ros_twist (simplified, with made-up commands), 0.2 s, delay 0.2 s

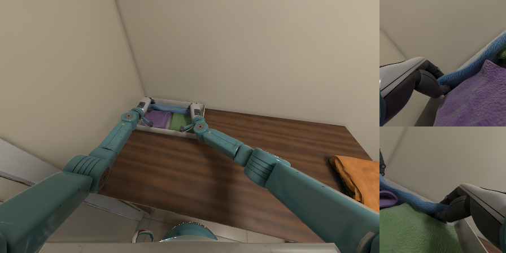R 713 3 850, 67 30 -68, 74 -12 67, 4, tips 15 36 126, 22 54 127, 4 55 126. L 758 226 850, 66 -14 -74, -73 13 -67, 4, tips 15 -38 123, 21 -57 125, 4 -56 124. Base. Head 0 49. Camera 149 0 1353, 66 0 -75, 0 -100 0

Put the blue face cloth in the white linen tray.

right_twist: {linear: {x: 0.002, y: -0.001, z: 0.008}, angular: {x: 0.00, y: 0.00, z: 0.00}}
right_gripper: {position: 0.010}
right_thumb: {thumb_x: -0.001, thumb_y: -0.022, thumb_z: 0.003}
right_index: {index_x: -0.001, index_y: 0.018, index_z: 0.004}
right_middle: {middle_x: -0.001, middle_y: 0.015, middle_z: 0.005}
left_twist: {linear: {x: 0.001, y: 0.000, z: 0.013}, angular: {x: 0.00, y: 0.00, z: 0.00}}
left_gripper: {position: 0.020}
left_thumb: {thumb_x: 0.001, thumb_y: 0.037, thumb_z: 0.007}
left_index: {index_x: 0.001, index_y: -0.031, index_z: 0.003}
left_middle: {middle_x: -0.002, middle_y: -0.028, middle_z: 0.003}
cmd_vel: {linear: {x: 0.000, y: 0.000}, angular: {z: 0.00}}
head: {pan: 0.00, tilt: 0.00}
